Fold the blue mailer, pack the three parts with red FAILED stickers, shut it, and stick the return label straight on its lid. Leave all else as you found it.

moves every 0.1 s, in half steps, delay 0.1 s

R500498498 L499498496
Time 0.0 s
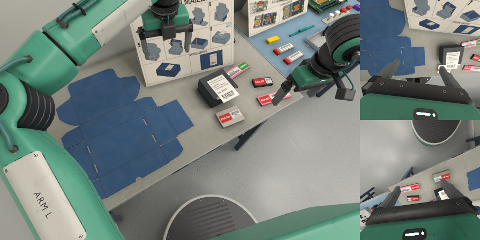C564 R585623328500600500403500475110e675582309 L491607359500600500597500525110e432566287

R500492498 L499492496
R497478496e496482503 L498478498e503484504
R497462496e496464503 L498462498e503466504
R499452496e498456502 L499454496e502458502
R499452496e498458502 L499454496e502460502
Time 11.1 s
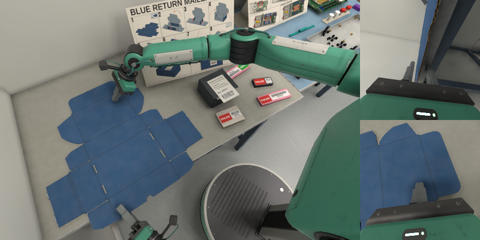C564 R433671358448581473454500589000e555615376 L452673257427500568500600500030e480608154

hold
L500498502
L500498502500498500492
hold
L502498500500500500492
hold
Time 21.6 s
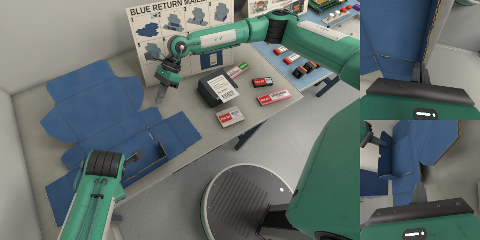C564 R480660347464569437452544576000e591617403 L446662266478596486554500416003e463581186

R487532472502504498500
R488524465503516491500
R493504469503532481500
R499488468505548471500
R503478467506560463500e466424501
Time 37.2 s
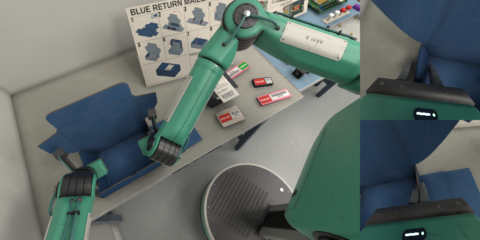C564 R474666318471578555588499548002e540581356 L425668290472584547586500551045e463583183

R502500500 L491498495500500500460
L493498495500500500461
L493500495498498502500
L504500501
hold
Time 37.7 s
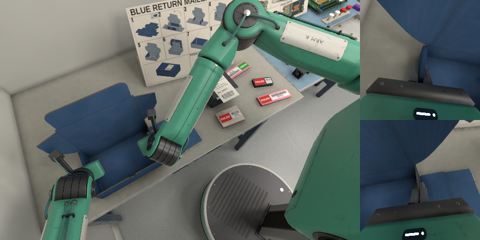C564 R474666318470579554587499549002e540581356 L423668289472584547586500551009e464583183

hold
L504508501500498500508
L504518501
L502526502
L502530500
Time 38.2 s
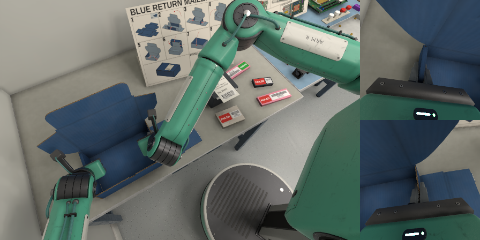C564 R474666318471579554587499548002e540581356 L423669289472584547586500551010e463583183

L502534500
L502534502
L502526502
L502516502
L502508502
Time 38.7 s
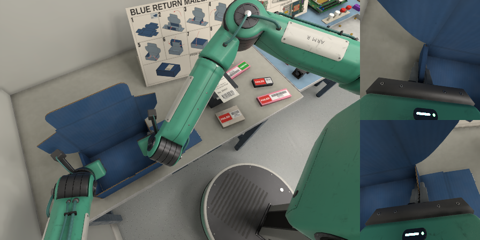C564 R474666318470579554587499549002e540581356 L423670289473585546586500551010e463584184

L502502502
L503500504
hold
L503500504
hold
R503500504506500501540 L503500504502500502492
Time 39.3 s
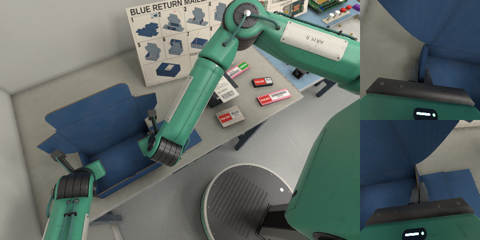C564 R474666318470578554587499549002e540581356 L423669289473585546586500551010e463584183

R503500504506500501540
R503500504506500499539
hold
R502502500
hold
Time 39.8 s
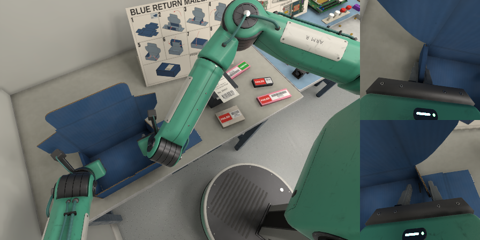C564 R475666318471578556588498548045e540581355 L423669289473585545586500551009e463584183

R504502499502498502500
R517498493501498504500 L500500502
R530494483501496506500 L498500502504502501500
R530494471
R517492465
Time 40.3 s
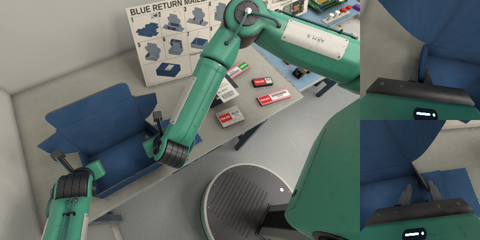C564 R479665315468577555587500550045e540580355 L423669289474585546586500550009e463584183

R484494462
R453498461
R440500465
R440498477
R445492509
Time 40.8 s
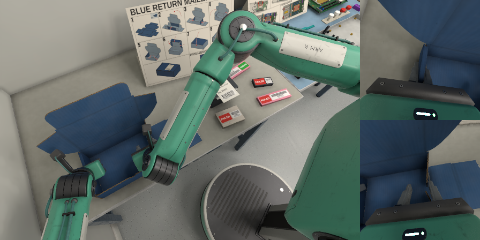C564 R467664305468577556587500550046e535583344 L423669289473585546586500550009e463584183

R449490537
R456492542e500502502
R466496530e497504494
R482498515
R498494502
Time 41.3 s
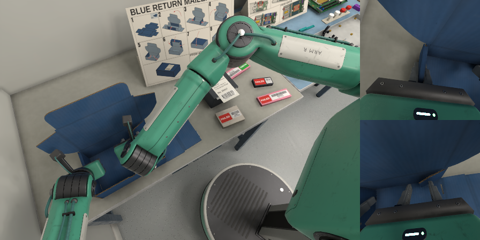C564 R457663313468577556587500550045e535584343 L423669289473585546586500551009e463583184

R518470487
R541448475500498502500
R573442476501486506500
R599448484500470512500
R607462511499456508500
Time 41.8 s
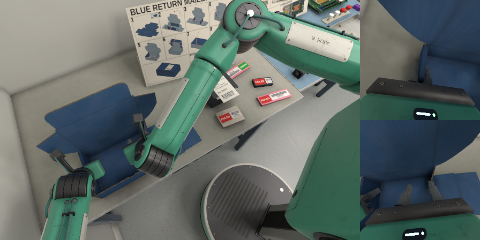C564 R474651308455574549577505563045e540572352 L423669289473585546587500550009e463583184

R606478540500446502500e568440609
R602492556502440500500
R601500561504438499500
R597514563506434501500e608482618
R594526566507430503500e624496618
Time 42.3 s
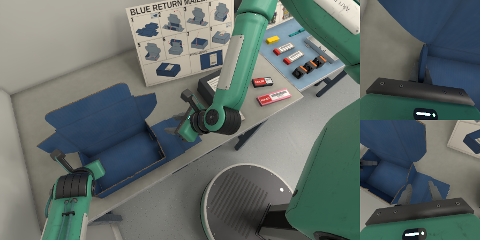C564 R501651324433572518528502596045e564560384 L423669289474585546587500550009e463583183

R591534564505430505500e642512617
R591534562505430505500e657518604
R563522540505452503500e611512563
R527508514500482502500e542502520
Re502498500
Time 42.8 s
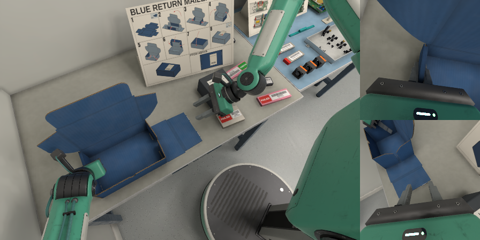C564 R517657335428569490486500599045e594563405 L423669289473585546587500550009e463584183

hold
hold
hold
R498504502e501514504 L498504500510500488500
R492512503e501526508 L496506501518500475500
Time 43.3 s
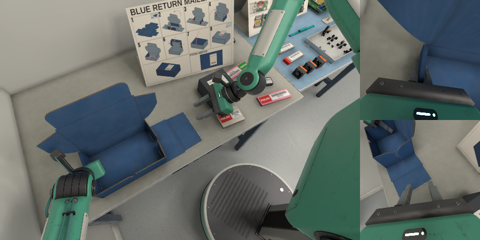C564 R516658335429569490486500599045e594564405 L423669289480585549586492550009e463584183

R481514497e490538504 L496506501520500472500
R470512489e480540499 L496506499519500477500
R458508480e473546498 L496504501514498486500
R452504477502504500500e467552495
R458494480500512500500e468548493 L500506502501498506500
